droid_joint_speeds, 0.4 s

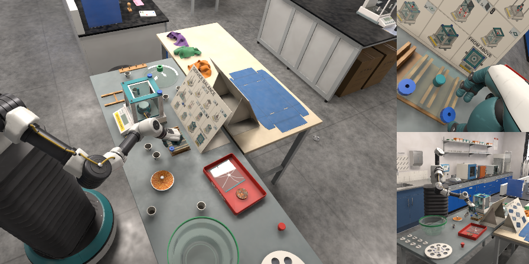R joints -15 58 92 25 -54 61, 382 -598 89, 0 0 -100, 71 -71 0, 38, tips 15 20 125, 24 73 125, 6 73 126, -10 40 66, -21 39 59. Torso joints 443. Base. Camera -341 -912 1123, 63 16 -76, 31 -95 6

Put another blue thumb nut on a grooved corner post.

[0.18, -0.33, -0.26, -0.18, 0.09, -0.24, 0.60, 0.000, 0.000, 0.000, 0.000, 0.000, 0.000, 0.000, 0.000, 0.000, 0.000, 0.000, 0.000, 0.000, 0.000, 0.000, 0.000, 0.000, 0.000, 0.000]
